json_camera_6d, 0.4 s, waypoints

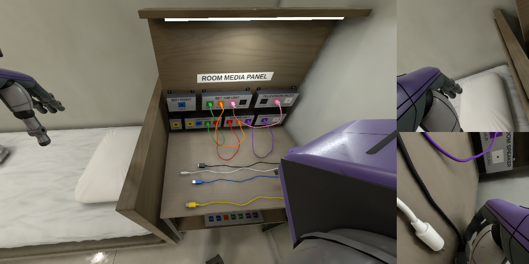R 499 153 653, 68 55 48, 14 -74 65, 10, tips 17 29 107, 18 64 108, 6 44 74, -10 40 66. L -321 -23 287, 0 70 72, 45 64 -62, 96, tips 15 12 123, 21 -106 124, 4 -106 125, -13 -107 122. Base. Head -27 46. Camera 1377, 0 -70 -72
{"right": {"position": [0.499, 0.153, 0.653], "rotation": [-0.718, 0.377, 0.585, 0.144, -0.742, 0.655], "gripper": 0.010, "thumb": [0.017, 0.029, 0.107], "index": [0.018, 0.064, 0.108], "middle": [0.006, 0.044, 0.074], "ring": [-0.010, 0.040, 0.066]}, "left": {"position": [-0.321, -0.023, 0.287], "rotation": [0.893, -0.324, 0.313, 0.450, 0.640, -0.622], "gripper": 0.096, "thumb": [0.015, 0.012, 0.123], "index": [0.021, -0.106, 0.124], "middle": [0.004, -0.106, 0.125], "ring": [-0.013, -0.107, 0.122]}, "base": [0.000, 0.000, 0.000], "head": [-0.467, 0.799]}

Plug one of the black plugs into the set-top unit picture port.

{"right": {"position": [0.499, 0.152, 0.653], "rotation": [-0.718, 0.378, 0.585, 0.142, -0.743, 0.654], "gripper": 0.000, "thumb": [0.018, 0.036, 0.103], "index": [0.019, 0.054, 0.104], "middle": [0.006, 0.044, 0.072], "ring": [-0.010, 0.040, 0.064]}, "left": {"position": [-0.321, -0.023, 0.287], "rotation": [0.893, -0.324, 0.313, 0.450, 0.640, -0.622], "gripper": 0.096, "thumb": [0.015, 0.012, 0.123], "index": [0.021, -0.106, 0.124], "middle": [0.004, -0.106, 0.125], "ring": [-0.013, -0.107, 0.122]}, "base": [0.000, 0.000, 0.000], "head": [-0.467, 0.799]}
